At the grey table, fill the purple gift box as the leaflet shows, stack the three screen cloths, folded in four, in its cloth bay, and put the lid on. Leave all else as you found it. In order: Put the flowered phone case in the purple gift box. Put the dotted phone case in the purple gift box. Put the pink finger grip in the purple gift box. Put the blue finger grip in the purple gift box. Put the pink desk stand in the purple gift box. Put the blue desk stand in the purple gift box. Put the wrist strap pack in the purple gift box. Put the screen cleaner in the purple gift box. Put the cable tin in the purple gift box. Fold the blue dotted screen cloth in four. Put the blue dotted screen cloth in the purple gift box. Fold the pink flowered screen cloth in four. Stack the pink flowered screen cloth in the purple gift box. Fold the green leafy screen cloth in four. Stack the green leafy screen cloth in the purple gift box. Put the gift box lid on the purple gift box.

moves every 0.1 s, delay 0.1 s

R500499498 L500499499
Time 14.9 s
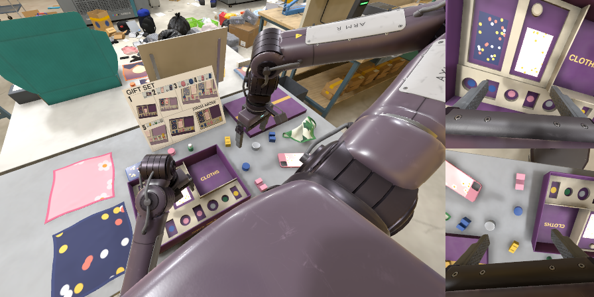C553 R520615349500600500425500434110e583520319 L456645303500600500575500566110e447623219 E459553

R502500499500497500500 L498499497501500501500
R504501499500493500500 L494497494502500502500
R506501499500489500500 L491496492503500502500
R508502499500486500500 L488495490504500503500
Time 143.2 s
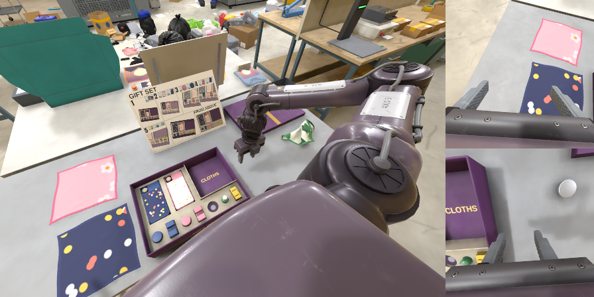C553 R521650352499600500587501549053e585553328 L359618235458577548575500566110e446626203 E459553

R523499538500500500503
R523499538
R522500537
R519505533
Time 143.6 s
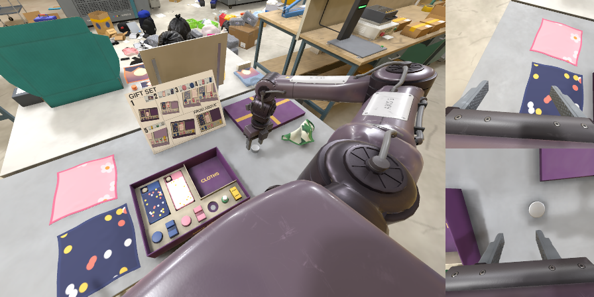C553 R531650369499600499587501549056e585553327 L359618235458577548575500566110e446626203 E459553

R515512527
R508522514e489501510
R503528503501500500503e489500511
R500525499
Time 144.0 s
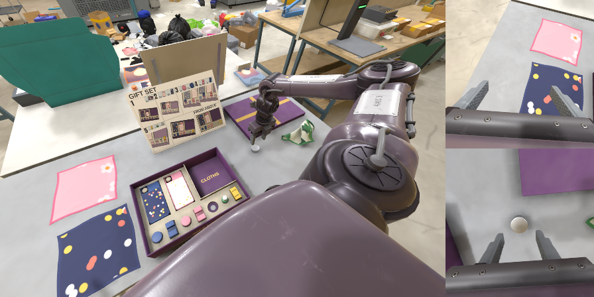C553 R537658379499600499587501549056e581553330 L359618235458577548575500566110e446626203 E459553

R500519499
R501510498
hold
hold
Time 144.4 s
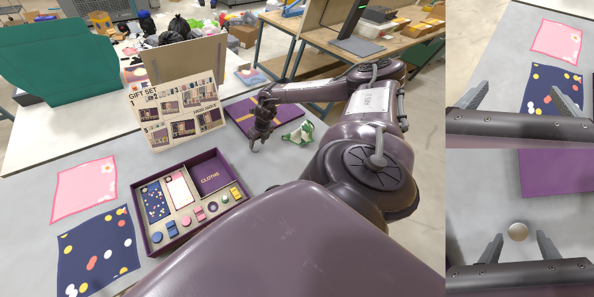C553 R537666379499600500587501549059e578554333 L359619235458577548575500566110e446626203 E459553

hold
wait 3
R499499498
hold
hold
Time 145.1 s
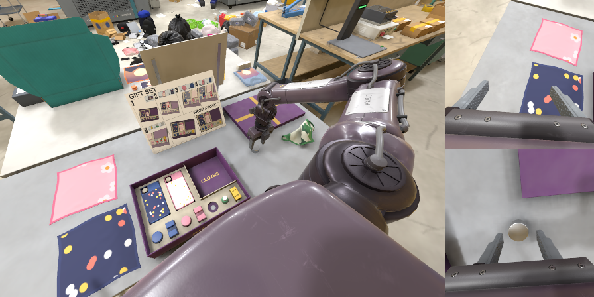C553 R537665379499600500587501549059e578554333 L359619235458577548575500566110e446626203 E459553

hold
R500502499500500500497
R500505498500500500496
R500509498
R499511498
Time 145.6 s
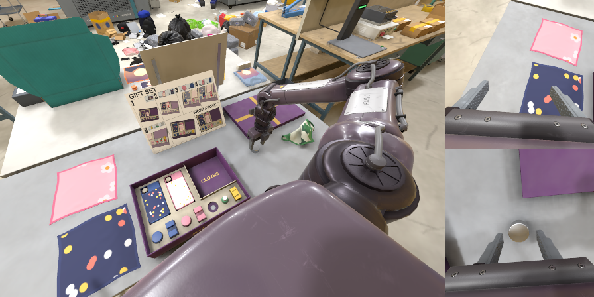C553 R537667379499600500587501549059e578554333 L359619235458577548575500566110e446626203 E459553

R499512498500501499500
R500511499500501499497
R500509499
R500505499501500500497
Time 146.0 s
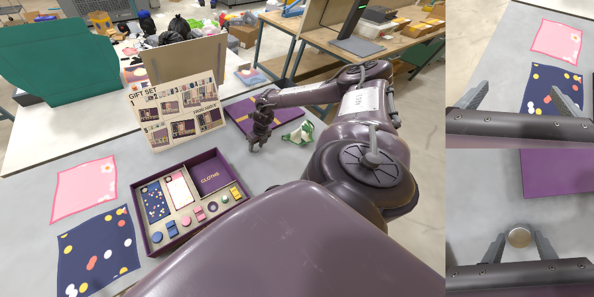C553 R536672379500600500588500548052e575556335 L359619235458577548575500566110e446626203 E459553

R500502498
hold
hold
hold
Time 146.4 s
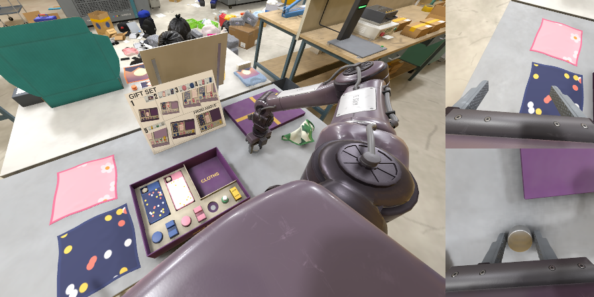C553 R536674378500600500588500548049e574556335 L359618235458577548575500566110e446626203 E459553

R500499499500500500497
hold
R500498499500500500497
hold
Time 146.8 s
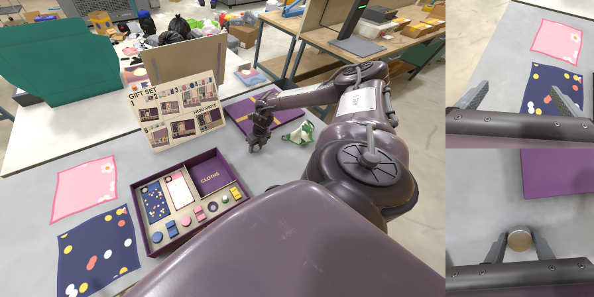C553 R536674378500600500588500548046e574556335 L359619235458577548575500566110e446626203 E459553

R500499499500500500497
hold
R500499499500500500497
hold
hold
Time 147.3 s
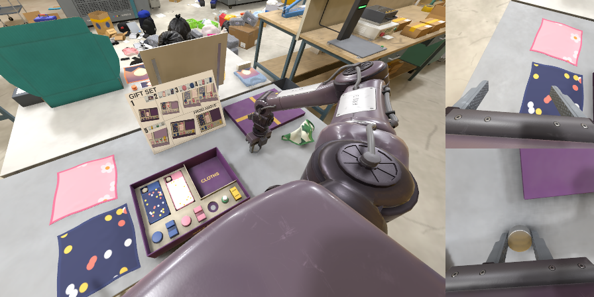C553 R536674379500600500588500548040e574556335 L359619235458577548575500566110e446626203 E459553

hold
R500489498
R500477498
R500466499501499500500
R500460498
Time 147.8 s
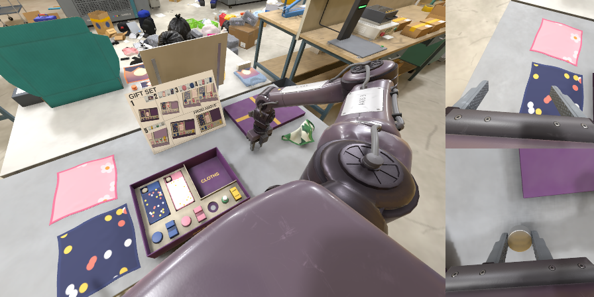C553 R536668378500600500588500548040e577555334 L359619234458577548575500566110e446626203 E459553

R498459496
R495463492
R488474482
R482487471
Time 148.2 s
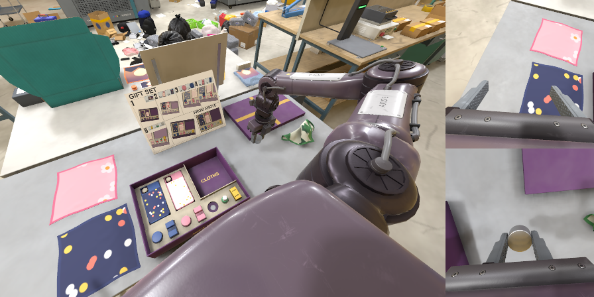C553 R535651376500600501587500549040e583552329 L359618235458577548575500566110e446626203 E459553

R477495464
R475499461
R475500461
R475499461
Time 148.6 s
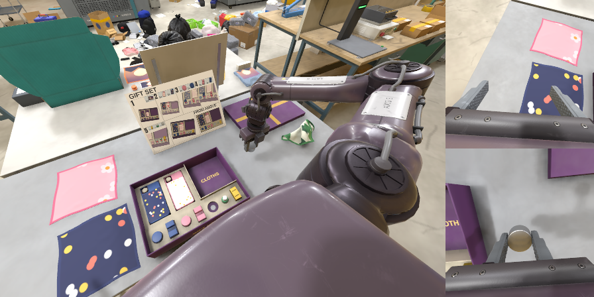C553 R526649363500600501587499549040e585552328 L359619235458577548575500566110e446626203 E459553

R474499461
R474500461
R475500461e483497514 Le499501501
R475499461
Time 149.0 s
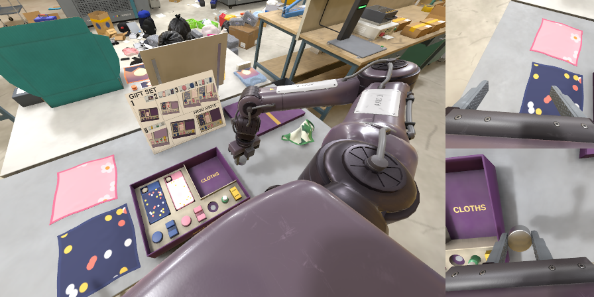C553 R513649344500600501587499549040e581553331 L359618235458577548575500566110e446626203 E459553

R475498462
R475499461
R474499461
R475500461
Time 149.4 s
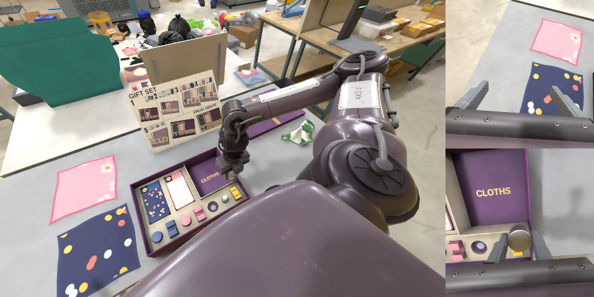C553 R502649327500600501587499549040e570552338 L359618235458577548575500566110e446626203 E459553

R475500461e455501517
R475500462e452500516
R477502464
R480506467
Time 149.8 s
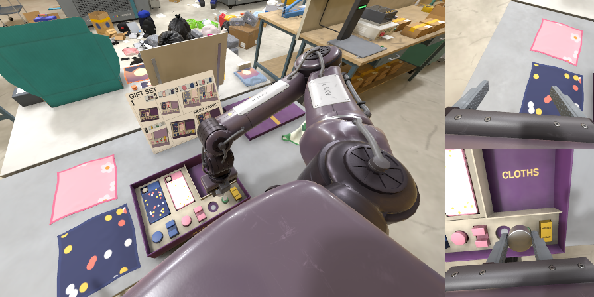C553 R491650311500600501587499549040e551552345 L359618235458577548575500566110e447626203 E459553

R487515478
R494523490
R499523497
R501518499
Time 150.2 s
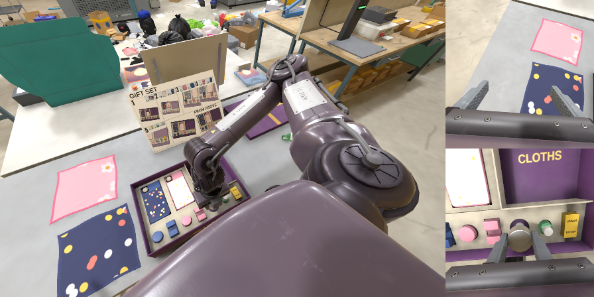C553 R486657303500600501587499549040e537558347 L359618235458577548575500566110e447626203 E459553

R501509500
hold
hold
R500500499
hold
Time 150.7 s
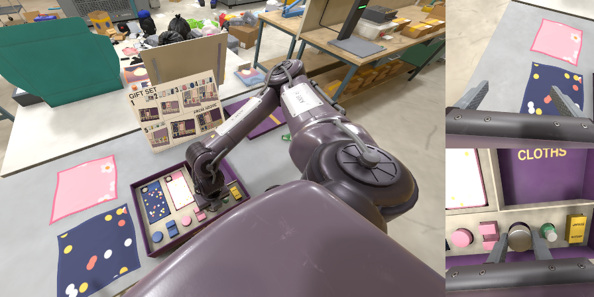C553 R486661303500600501587499549040e536561347 L359618235458577548575500566110e447626203 E459553

R501502500499500500500
R500504501
R500503500
hold
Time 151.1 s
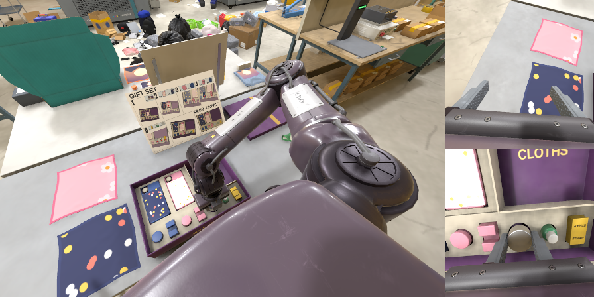C553 R486662303500600500587500549040e536561347 L359618235458577548575500566110e447626203 E459553

R501500499
hold
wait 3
R502500500
hold
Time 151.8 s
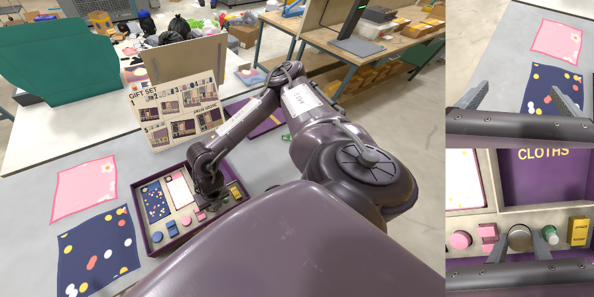C553 R486663303500600500587500549040e536561347 L359618235458577548575500566110e447626203 E459553

hold
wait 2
R500500499
R500501499
R501501499
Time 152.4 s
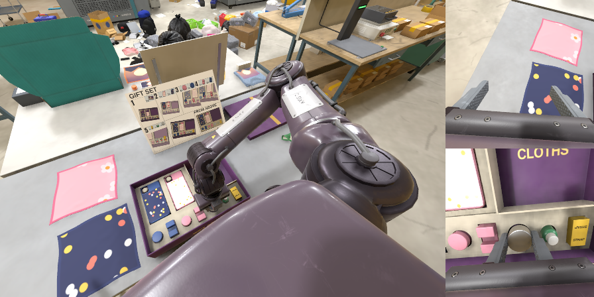C553 R486663303500600500587500549040e537562347 L359618235458577548575500566110e447626203 E459553

R501502499
R501502499
R500502499
R500502500
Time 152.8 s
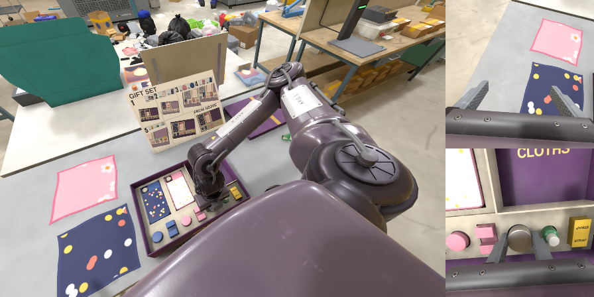C553 R486664303500600500587500549040e537562347 L359618235458577548575500566110e447626203 E459553

hold
R501501500
R501502499
R500503499
R501500499
hold
